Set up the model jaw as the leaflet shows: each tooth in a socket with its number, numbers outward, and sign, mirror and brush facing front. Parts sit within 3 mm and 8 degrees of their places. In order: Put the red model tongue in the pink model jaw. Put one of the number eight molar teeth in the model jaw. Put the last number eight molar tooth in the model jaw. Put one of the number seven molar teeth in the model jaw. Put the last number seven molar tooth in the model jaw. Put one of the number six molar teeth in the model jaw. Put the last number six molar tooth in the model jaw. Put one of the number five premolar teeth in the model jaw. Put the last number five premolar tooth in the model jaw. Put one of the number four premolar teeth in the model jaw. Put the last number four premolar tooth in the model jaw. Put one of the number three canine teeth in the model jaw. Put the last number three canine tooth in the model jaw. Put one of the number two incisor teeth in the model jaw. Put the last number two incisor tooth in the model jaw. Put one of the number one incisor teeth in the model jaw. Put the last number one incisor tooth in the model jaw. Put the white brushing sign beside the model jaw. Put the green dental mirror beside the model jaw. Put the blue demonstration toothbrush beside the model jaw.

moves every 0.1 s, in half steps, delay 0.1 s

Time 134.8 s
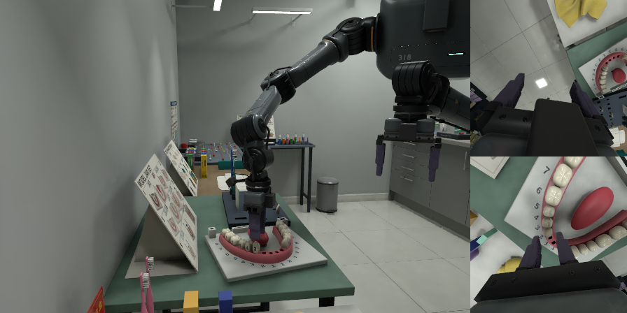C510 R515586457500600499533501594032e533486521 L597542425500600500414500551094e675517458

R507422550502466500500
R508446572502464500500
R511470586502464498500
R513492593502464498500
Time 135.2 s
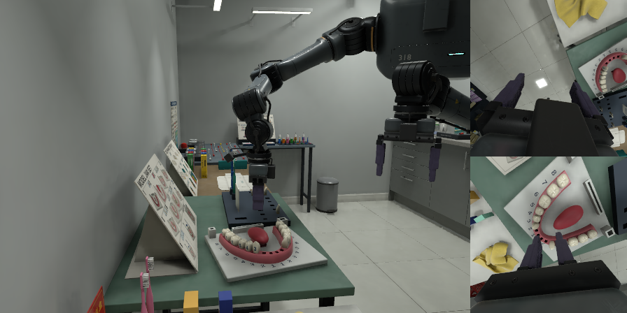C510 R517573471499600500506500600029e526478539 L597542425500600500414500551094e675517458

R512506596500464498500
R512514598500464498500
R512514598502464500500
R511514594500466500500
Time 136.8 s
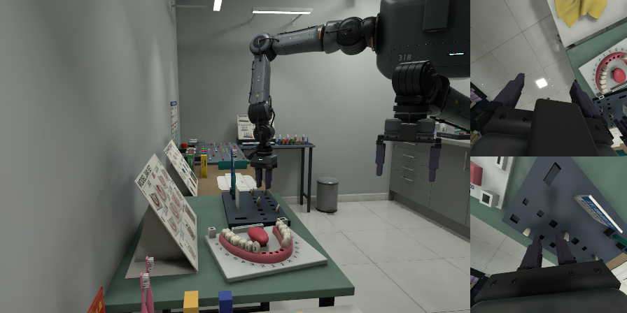C510 R528585556500600501413499550029e529445584 L597542425500600500414500551094e675517458

R512516596500466498500
R511516594500464500500
R511514594500464500500
R512514596500466500500
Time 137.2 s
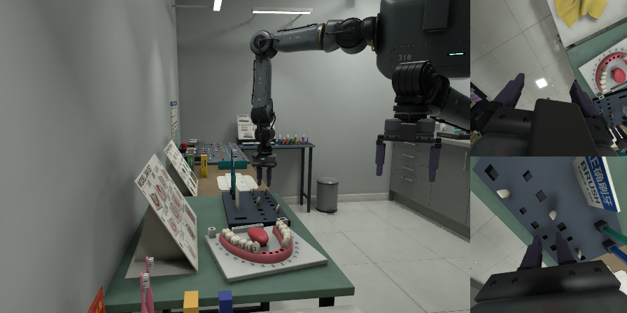C510 R531588578500600501403500524029e530443585 L597542425500600500414500551094e675517458

R510514596500466500500
R513516593500464500500
R512520590500466500500
R510526572500474500500
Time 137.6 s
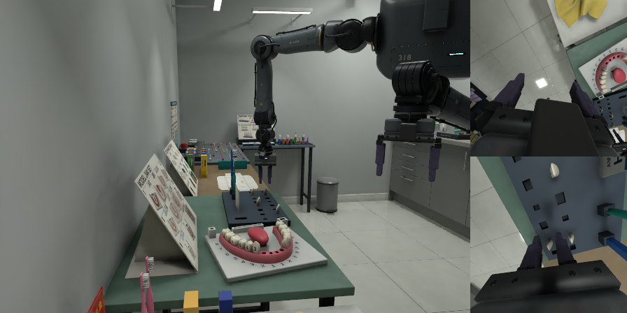C510 R533592599500600501400500497029e531447586 L597542425500600500414500551094e675517458

R505528548500482500500
R503518524
R501506506500498500500
hold
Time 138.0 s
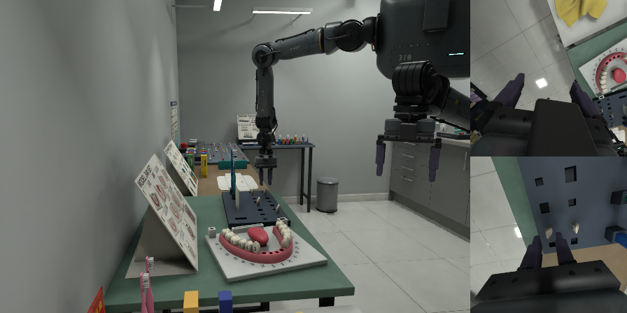C510 R534596605500600500401500489029e532453587 L597542425500600500414500550094e675517458

hold
R498522500
R498542500
R502544500
R498532500500500502471
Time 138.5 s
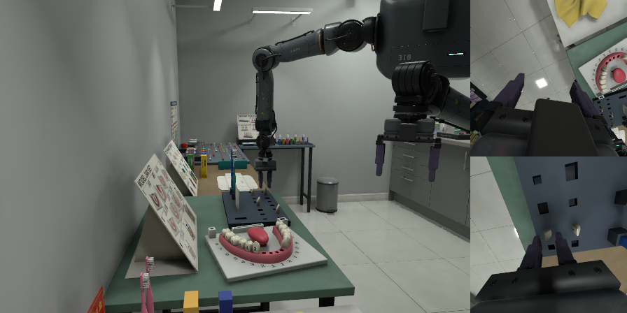C510 R534602605501600500401501489029e533460587 L597542425500600500414500551094e675517458

R498518500
hold
R500502500
hold
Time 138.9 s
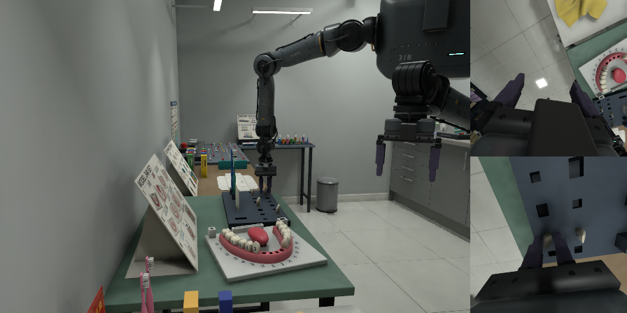C510 R534605606500600501401500489016e533462587 L597542425500600500414500551094e675517458

hold
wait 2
R500468500
R499440496
R498440482500506500500
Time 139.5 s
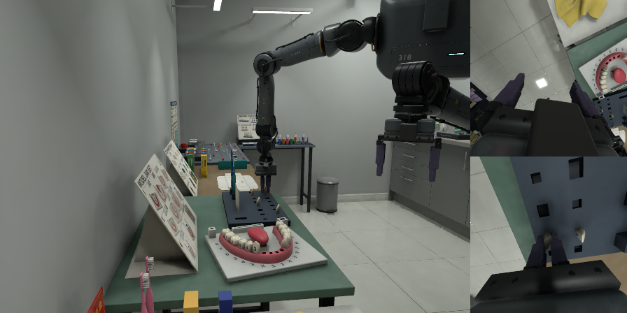C510 R534601605499600501401499489015e532455587 L597542425500600500414500550094e675517458

R501460459500514498500
R500476428498524498500
R499486406498532500500
R500494400500536500500
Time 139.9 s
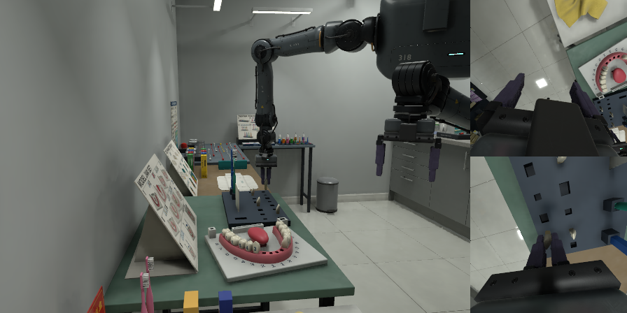C510 R533592594500600500400500503015e530447586 L597542425500600500414500551094e675517458

R500496400502536500500
R500496400502534500500
R499496398500534500500
R499496398500536500500
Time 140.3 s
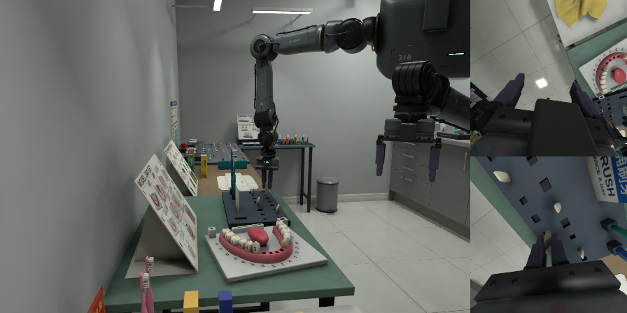C510 R533591571500600501405499530015e530447584 L597542425500600500414500551094e675517458

R497496398500536500500
R499496398500534500500
R499496398500534500500
R499496398500536500500
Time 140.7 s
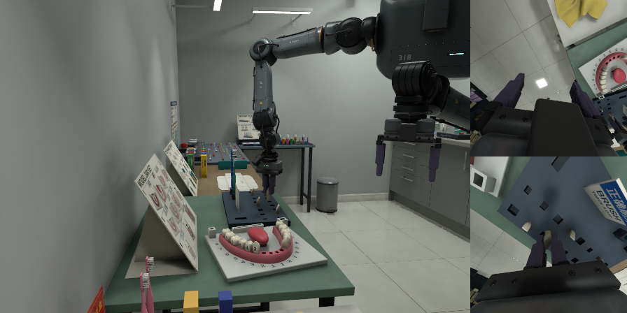C510 R533590548500600501417500555015e529454581 L597542425500600500414500551094e675517458

R499496398500536500500e490540463
R499496398500534500500e490544457
R496496392500536500500
R498498400502536500500
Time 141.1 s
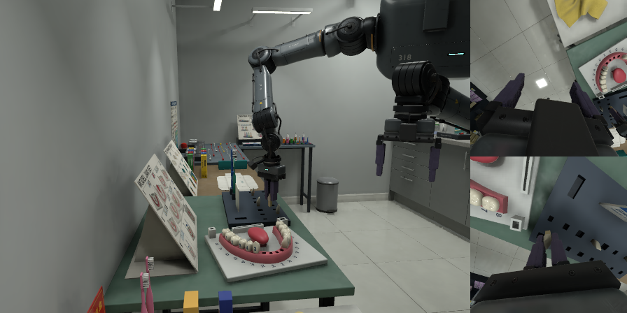C510 R532589525500600500435500576015e527465573 L597542425500600500414500551094e675517458

R496496400500536500500
R493494397500536500500
R491496397500534500500
R487496398500534500500
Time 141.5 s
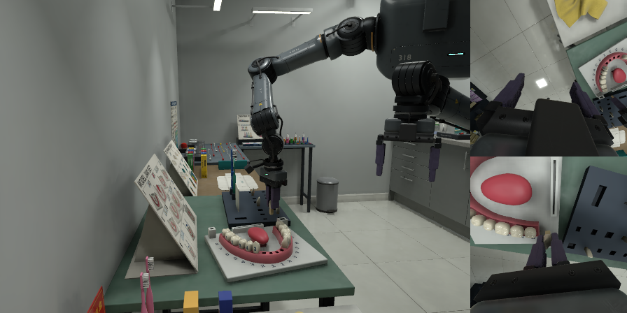C510 R531588502501600501458500591015e527476559 L597542425500600500414500551094e675517458

R484496401500536500500
R481496400500536502500
R479496400500534502500
R477496401500534500500
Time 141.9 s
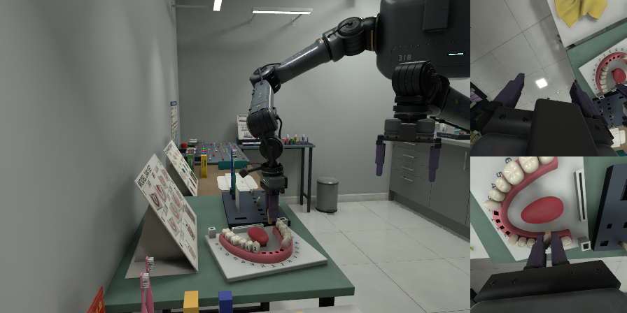C510 R527588480501600500485500599015e529484542 L597542425500600500414500551094e675517458

R478498403500534500500
R479508408500534502500
R482520420500530502500
R488534447498520500500
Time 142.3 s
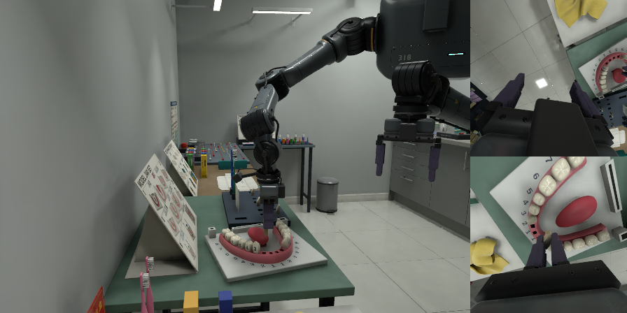C510 R522589459501600501511499599015e535488521 L597542425500600500414500550094e675517458

R492540475498510500500
R497528495500504502500
hold
R498500500
